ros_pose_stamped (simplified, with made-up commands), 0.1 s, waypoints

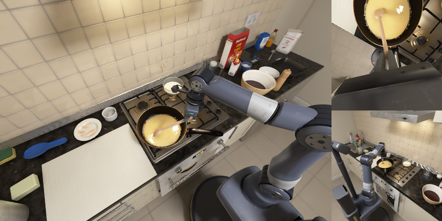R 448 217 245, 8 10 -99, 78 -62 0, 12. Base. Camera 137 483 792, 56 -29 -78, -47 -88 -1
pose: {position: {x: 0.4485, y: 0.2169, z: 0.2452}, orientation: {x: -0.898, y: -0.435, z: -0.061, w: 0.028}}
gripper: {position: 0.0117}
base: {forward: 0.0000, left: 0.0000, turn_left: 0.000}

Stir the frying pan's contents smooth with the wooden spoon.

pose: {position: {x: 0.4790, y: 0.2260, z: 0.2446}, orientation: {x: -0.900, y: -0.430, z: -0.063, w: 0.032}}
gripper: {position: 0.0000}
base: {forward: 0.0000, left: -0.0007, turn_left: 0.000}
